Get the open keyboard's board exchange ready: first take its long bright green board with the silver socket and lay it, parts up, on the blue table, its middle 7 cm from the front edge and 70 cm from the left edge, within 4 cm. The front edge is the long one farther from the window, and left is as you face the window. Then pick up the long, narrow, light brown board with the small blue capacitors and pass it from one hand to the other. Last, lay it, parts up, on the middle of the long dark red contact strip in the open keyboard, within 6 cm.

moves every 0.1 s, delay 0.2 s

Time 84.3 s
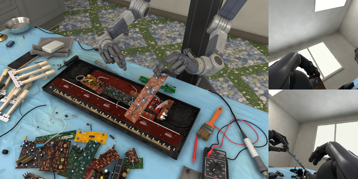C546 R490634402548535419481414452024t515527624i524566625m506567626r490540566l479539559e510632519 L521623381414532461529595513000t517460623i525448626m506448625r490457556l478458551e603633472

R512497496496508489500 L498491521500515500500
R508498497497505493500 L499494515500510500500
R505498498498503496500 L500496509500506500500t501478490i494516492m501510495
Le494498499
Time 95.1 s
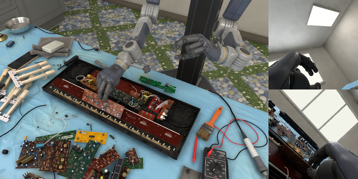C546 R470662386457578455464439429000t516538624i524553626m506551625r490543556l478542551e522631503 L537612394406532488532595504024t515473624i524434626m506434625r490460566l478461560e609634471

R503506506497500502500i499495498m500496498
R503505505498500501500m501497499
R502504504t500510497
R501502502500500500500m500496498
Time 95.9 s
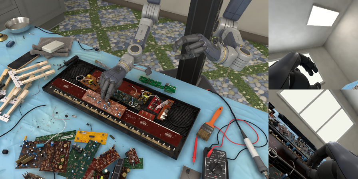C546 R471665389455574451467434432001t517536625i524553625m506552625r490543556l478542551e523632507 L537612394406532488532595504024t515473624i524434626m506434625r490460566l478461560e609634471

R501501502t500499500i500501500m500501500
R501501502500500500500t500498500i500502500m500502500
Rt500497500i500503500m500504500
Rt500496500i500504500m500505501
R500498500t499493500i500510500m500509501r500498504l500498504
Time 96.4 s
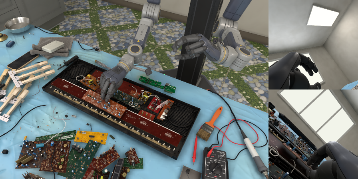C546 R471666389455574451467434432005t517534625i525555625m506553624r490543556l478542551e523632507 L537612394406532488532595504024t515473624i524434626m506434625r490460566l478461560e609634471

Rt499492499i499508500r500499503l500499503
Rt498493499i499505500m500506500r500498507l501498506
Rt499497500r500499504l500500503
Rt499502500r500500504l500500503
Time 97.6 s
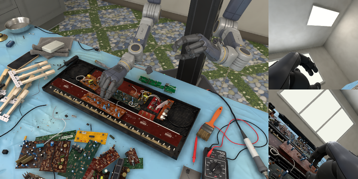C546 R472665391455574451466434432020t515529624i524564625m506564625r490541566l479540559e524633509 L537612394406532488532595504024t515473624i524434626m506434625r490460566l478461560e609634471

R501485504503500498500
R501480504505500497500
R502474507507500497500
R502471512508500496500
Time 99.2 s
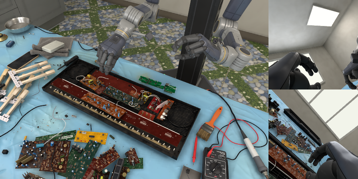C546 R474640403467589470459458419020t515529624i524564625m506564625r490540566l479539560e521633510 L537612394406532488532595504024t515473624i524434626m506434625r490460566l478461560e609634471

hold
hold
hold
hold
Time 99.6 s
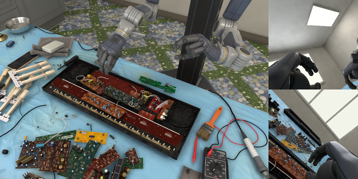C546 R474640403467589470459458419020t515529624i524564625m506564625r490540566l479539560e521633510 L537612394406532488532595504024t515473624i524434626m506434625r490460566l478461560e609634471

hold
hold
hold
hold
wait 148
done
